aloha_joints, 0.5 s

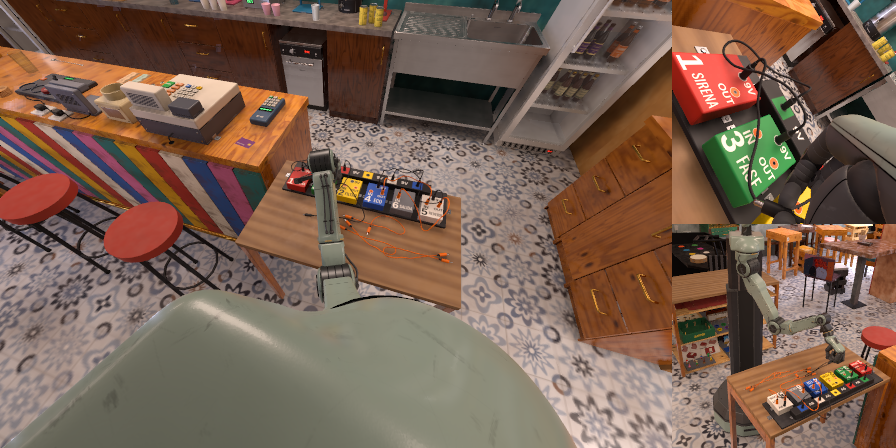R joints -45 29 93 -13 -87 -4, 569 431 97, 12 -20 -97, 75 66 -4, 0, tips 22 42 128, 25 66 131, 8 54 76, -14 51 67. Torso joints 625. Base. Head 38 57. Camera 86 43 772, 44 34 -84, 61 -79 0
[-0.786, 0.504, 1.625, -0.225, -1.526, -0.073, 0.00, 0.022, 0.042, 0.128, 0.025, 0.066, 0.131, 0.008, 0.054, 0.076, -0.014, 0.051, 0.067, 0.625, 0.000, 0.000, 0.000, 0.655, 0.988]

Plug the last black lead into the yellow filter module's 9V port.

[-0.789, 0.511, 1.572, -0.382, -1.273, -0.574, 0.00, 0.023, 0.050, 0.125, 0.026, 0.059, 0.127, 0.008, 0.054, 0.076, -0.014, 0.051, 0.067, 0.625, 0.000, 0.000, 0.000, 0.653, 0.988]
